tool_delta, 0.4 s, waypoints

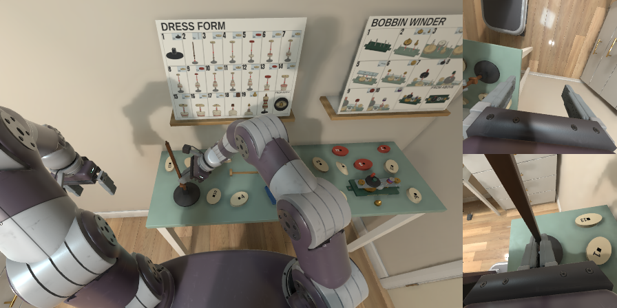R -187 655 411, -74 67 -8, -10 1 100, 9. L -426 554 305, 0 100 0, -100 0 -4, 94. Base. Camera 783, 0 78 63, 100 0 0

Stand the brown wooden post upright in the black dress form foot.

R495500504499500500491 L500500500 B500501500
